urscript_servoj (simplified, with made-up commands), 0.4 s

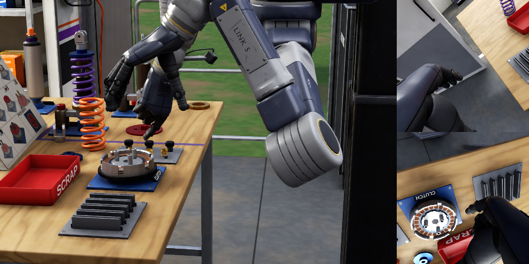R joints 12 88 -95 109 64 -95 -27, 411 -54 193, 62 -57 -54, -16 58 -80, 71, tips 15 -12 123, 15 106 123, 6 44 74, -10 40 66, -21 39 59. L joints -85 -66 143 127 86 -111 15, 305 370 328, 0 0 -100, -100 0 0, 96, tips 15 12 123, 21 -106 124, 4 -106 125, -13 -107 122, -28 -104 102. Torso joints 565. Base. Camera 61 1433 603, 14 -95 -29, -99 -15 -1
right: servoj([0.2023, 1.5436, -1.6511, 1.9054, 1.1202, -1.6628, -0.4741])
right: rq_move(65)
right: set_thumb([0.015, -0.012, 0.123])
right: set_index([0.015, 0.106, 0.123])
right: set_middle([0.006, 0.044, 0.074])
right: set_ring([-0.010, 0.040, 0.066])
right: set_little([-0.021, 0.039, 0.059])
left: servoj([-1.4753, -1.1582, 2.4953, 2.2122, 1.4977, -1.9328, 0.2659])
left: rq_move(0)
left: set_thumb([0.015, 0.012, 0.123])
left: set_index([0.021, -0.106, 0.124])
left: set_middle([0.004, -0.106, 0.125])
left: set_ring([-0.013, -0.107, 0.122])
left: set_little([-0.028, -0.104, 0.102])
set_torso([0.565])
set_base([0.000, 0.000, 0.0000])

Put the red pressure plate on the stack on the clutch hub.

right: servoj([0.2492, 1.5442, -1.6637, 1.9276, 1.1051, -1.6335, -0.4283])
right: rq_move(135)
right: set_thumb([0.015, 0.006, 0.125])
right: set_index([0.015, 0.087, 0.125])
left: servoj([-1.4742, -1.1537, 2.4924, 2.2153, 1.4940, -1.9319, 0.2646])
set_torso([0.567])
set_base([0.000, 0.000, 0.0001])
